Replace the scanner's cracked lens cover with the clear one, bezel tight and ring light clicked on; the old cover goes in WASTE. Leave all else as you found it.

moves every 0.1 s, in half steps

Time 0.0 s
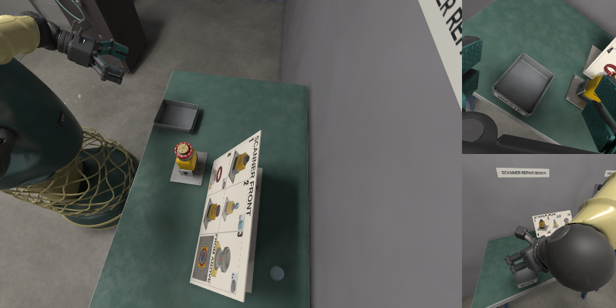C563 R417633396582557506515488402112e377554282

R500500500500500500470
R513504485
R534510458502502502500
R553516435504502504500
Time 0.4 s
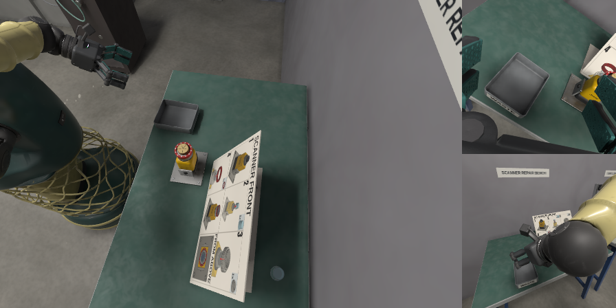C563 R422635390582558505514489402112e377557276

R564518421504502506500
R566518417504504506500
R566520417506504506500
R566520415506504506500
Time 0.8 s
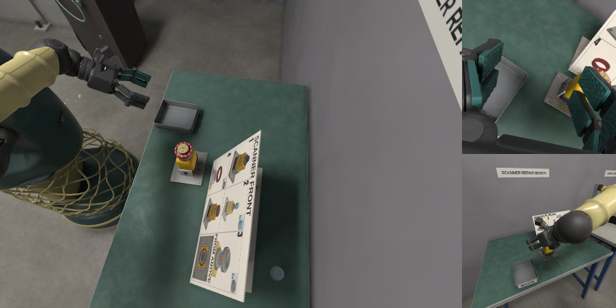C563 R436640371579562506513494401082e378570255

R566520413504504506500e493574410
R564520415504504506500e490574415
R566520417504504506500e486570423
R564518415504504506500
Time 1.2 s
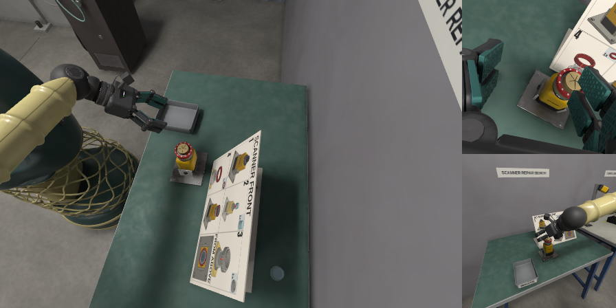C563 R450644352575565506511497401082e375586236

R564518415504504506500
R558518423504504504500
R549516434502504502500
R532508458
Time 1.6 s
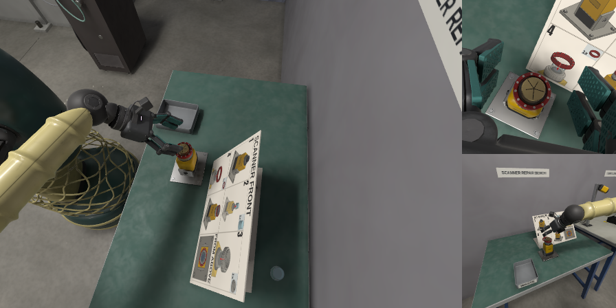C563 R462648336573568506508500400082e371599224

R511502485
R500498500
hold
hold
hold
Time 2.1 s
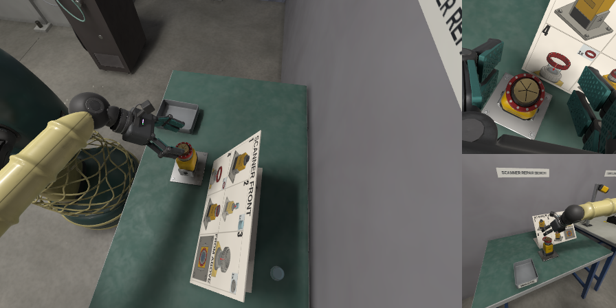C563 R462648335574567506508500400082e370600222

hold
hold
R500498502
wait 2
R500504502500500500496
R510524506
R517546511
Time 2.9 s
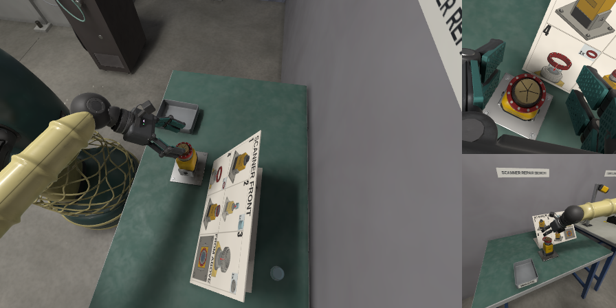C563 R463650335574567506508500400078e371600223

R516554509
R506548504
R500534502
R500520502
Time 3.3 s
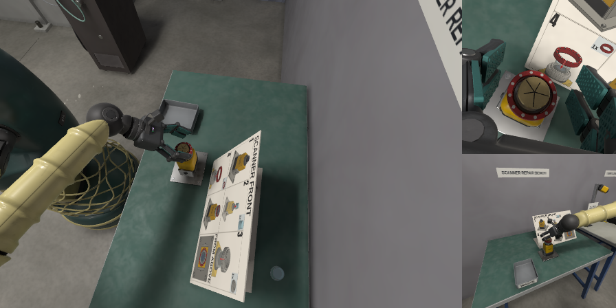C563 R465660336574567506508500400078e375602224

hold
R498502500
R498500500500500502468
hold
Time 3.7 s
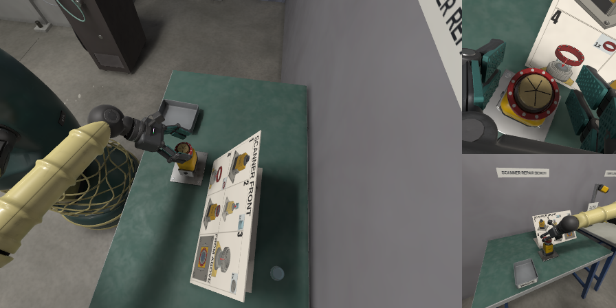C563 R465661336573568506508500400077e375603224

R500500502500500500500
hold
R500498502
R500494502
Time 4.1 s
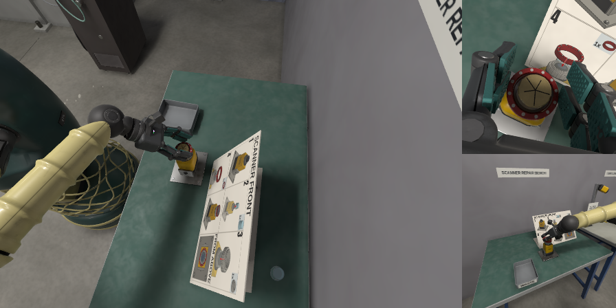C563 R465661336573568506508500400058e375603224

R500486502
R500476502
R498474502
R500468502
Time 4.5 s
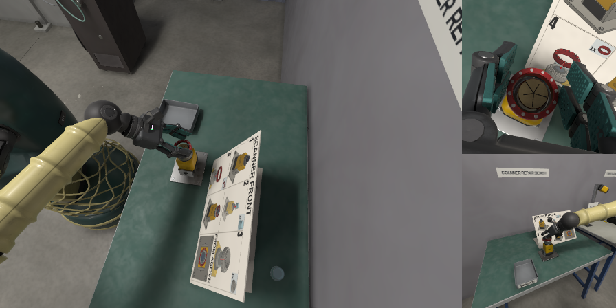C563 R465657336573568506508500400058e374602224

R500462502e494496500
R500474502e496498498
hold
R500500500
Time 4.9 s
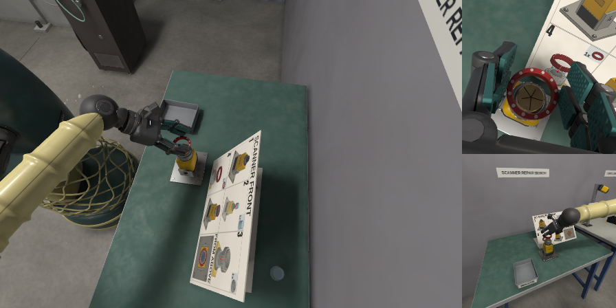C563 R465652337573568506508500400058e373601224

hold
hold
hold
R500488468500504500500
R497482434500508500500
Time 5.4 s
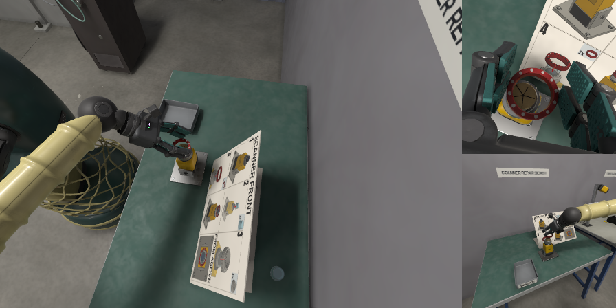C563 R465651332573568504506500400058e371602223

R493496410500510500500
R491520403500514500500
R491542405500516500500
R490558411500516500500
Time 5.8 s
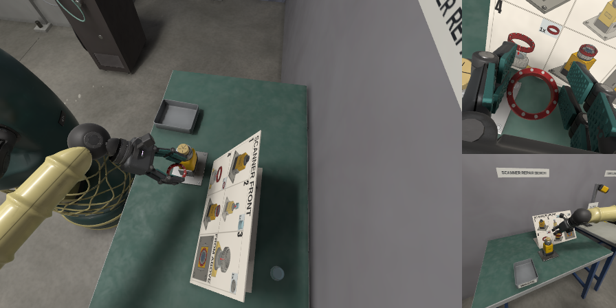C563 R463657311573568498497501400058e360615211

R490570419498516500500
R490576425498518500500
R490582429498518500500
R491586433500516500500
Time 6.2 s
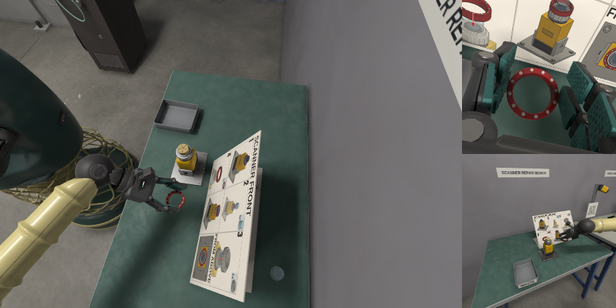C563 R461674295573568489484500401058e352631202

R493588440500514500500
R493586450500514500500
R494574468500510500500
R497556486498506500500
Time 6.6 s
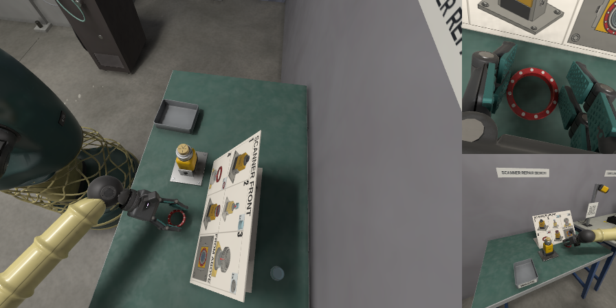C563 R459691285572568483476501403058e347643199

R498534496
R500516500
R500506500
hold
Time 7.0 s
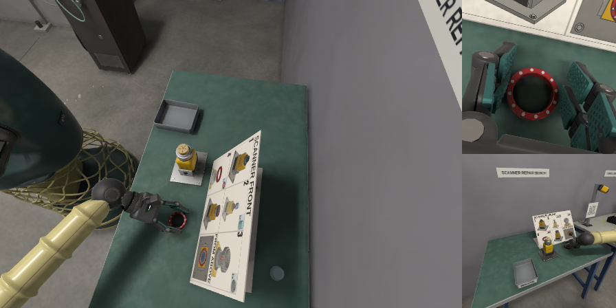C563 R459695285571568482475500403058e347643199

hold
hold
R500498502500500500518
hold
hold
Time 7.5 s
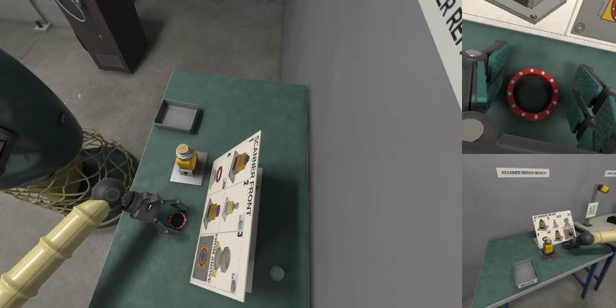C563 R459695285571568482475500403076e348643199

hold
R500482502502500502500
R500452502504500502500
R500430504510504508500
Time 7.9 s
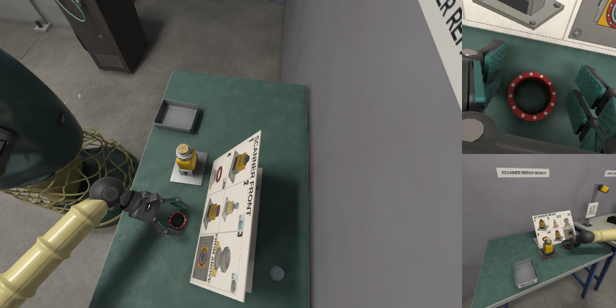C563 R459690285571569483475501403076e347643199

R500422508517508517500
R503422518521510521500
R505424526523510523500
R508428534523512525500e537434528
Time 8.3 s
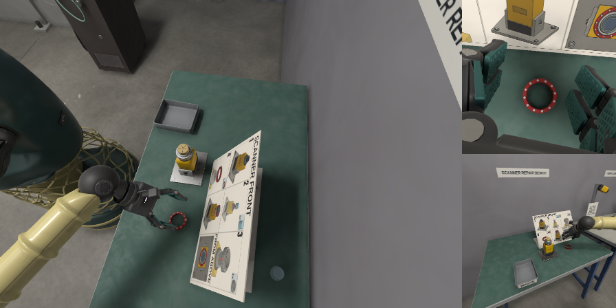C563 R460674288559580490468512406076e350633201

R510432545521514527500
R509440555517514527500
R511448563515514527500
R510456571515516529500
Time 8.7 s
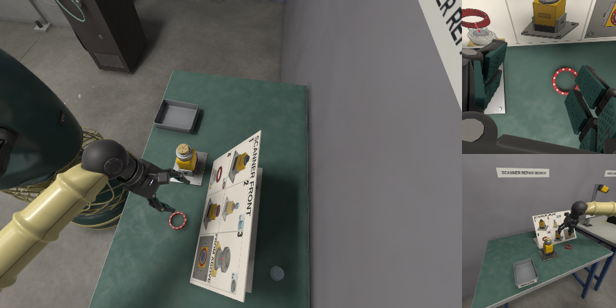C563 R462660299542591496455517412076e360616210

R510466577513518529500
R508476582511518529500
R506486584509518528500
R504494584507518528500
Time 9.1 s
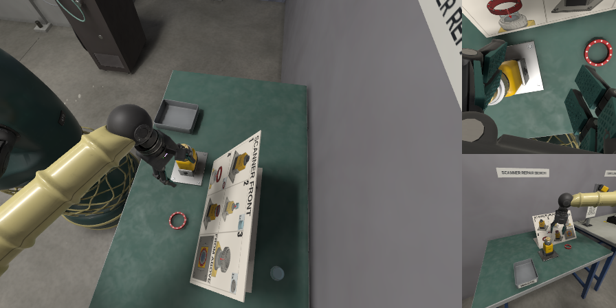C563 R464655317521598499440512421076e374600225

R500500584505518528500e564462575
R496506578503516526500e559474569
R494510570501512520500e547480558
R494508550499506512500
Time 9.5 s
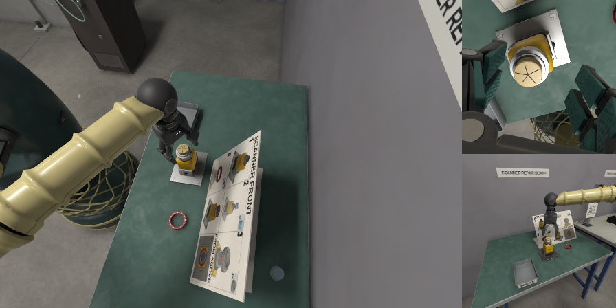C563 R464656334502600500429501429076e387593240

R495504524500502504500
hold
hold
hold
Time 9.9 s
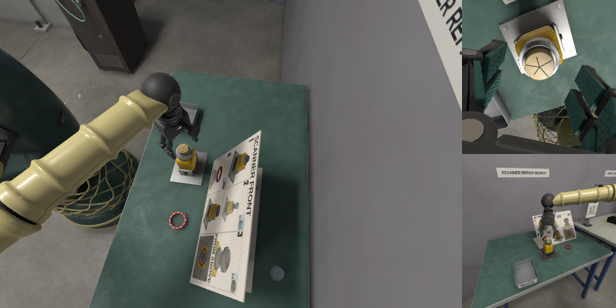C563 R464656336500600500429500430076e389592243

hold
R502524498
R502546498
R502552498
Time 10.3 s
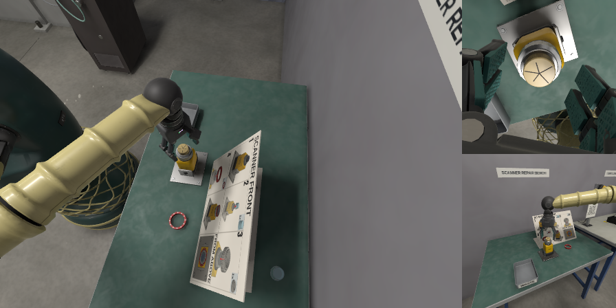C563 R464662336500600500429500430076e389593242

R500542500
R498526502
R500516502
R500508500
